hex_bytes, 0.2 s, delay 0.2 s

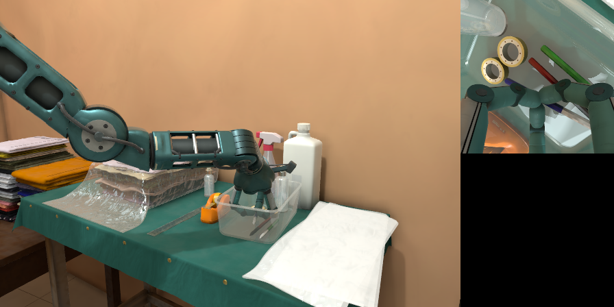R 70 322 801, 12 94 32, -33 34 -88, 2, tips 0 -4 136, 9 5 138, -12 7 137. Camera 351, 0 21 98, 100 0 0

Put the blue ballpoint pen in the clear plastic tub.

806806809800800800FF7800800800800800800800800800
